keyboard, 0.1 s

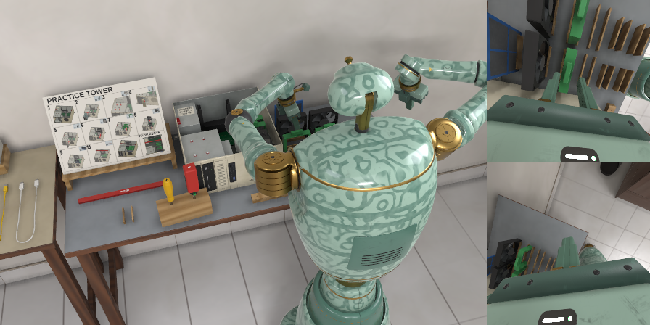R 517 1159 1416, 22 94 25, 75 1 -67, 0. L 125 1304 1516, 25 97 6, 23 0 -97, 34. Base. Camera 2238, -4 70 71, 100 6 0

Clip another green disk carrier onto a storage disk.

L> d1 f13 w1 e1
